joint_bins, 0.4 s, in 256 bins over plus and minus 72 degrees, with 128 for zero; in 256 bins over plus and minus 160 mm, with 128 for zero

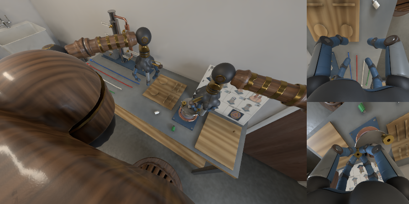R joints 23 89 -95 115 87 -85 73, 537 39 1023, 0 0 -100, 94 33 0, 20, tips 0 -20 178, 20 -2 179, 3 20 178, -19 3 178. L joints 82 84 -88 121 86 -94 89, 534 448 1048, 0 -1 -100, -64 -76 0, 84, tips 0 52 179, 52 0 179, 0 -52 179, -52 0 179. Torso joints 373. Camera 94 47 1607, 45 35 -82, 61 -79 0

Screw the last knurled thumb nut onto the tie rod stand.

128 128 128 128 128 128 128 6 128 128 128 128 130 127 126 128 128 128 126 129 128 128 128 128 128 128 128 110 128 128 128 128 128 128 128 128 128 128 128 128 127
